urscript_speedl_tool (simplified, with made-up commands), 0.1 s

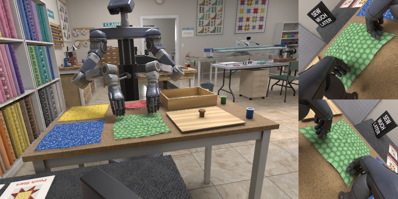R -177 323 915, -4 99 9, 41 10 -91, 55, tips 15 12 124, 21 82 125, 4 82 125, -13 83 122, -27 84 109. L -7 324 940, 1 99 10, 10 -10 99, 55, tips 15 -12 124, 21 -81 126, 4 -82 126, -13 -82 122, -28 -84 109. Base. Camera 360, -1 28 96, 100 5 0

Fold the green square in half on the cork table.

right: speedl(in_tool([-0.017, 0.063, -0.011, -0.19, 0.00, 0.01]), a=5)
right: rq_move(109)
right: set_thumb([0.000, 0.000, 0.000])
right: set_index([0.000, 0.000, 0.000])
right: set_middle([0.000, 0.000, 0.000])
right: set_ring([0.000, 0.000, 0.000])
right: set_little([0.000, 0.000, 0.000])
left: speedl(in_tool([-0.018, -0.063, -0.012, 0.11, -0.01, 0.00]), a=5)
left: rq_move(110)
left: set_thumb([0.000, 0.000, 0.000])
left: set_index([0.000, 0.000, 0.000])
left: set_middle([0.000, 0.000, 0.000])
left: set_ring([0.000, 0.000, 0.000])
left: set_little([0.000, 0.000, 0.000])
set_base([0.000, 0.000, 0.00])
